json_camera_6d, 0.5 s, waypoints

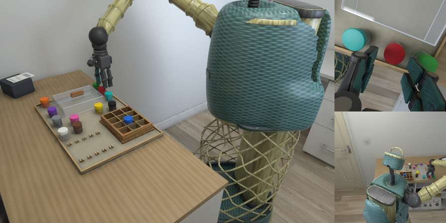R -321 -149 1263, -2 85 52, -68 -39 62, 51. Base. Camera 623, 2 -85 -53
{"arm": {"position": [-0.321, -0.149, 1.263], "rotation": [-0.730, 0.346, -0.589, -0.683, -0.393, 0.616], "gripper": 0.051}, "base": [0.000, 0.000, 0.000]}

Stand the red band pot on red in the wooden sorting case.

{"arm": {"position": [-0.322, -0.147, 1.266], "rotation": [-0.730, 0.346, -0.589, -0.683, -0.398, 0.612], "gripper": 0.051}, "base": [0.000, 0.000, 0.000]}
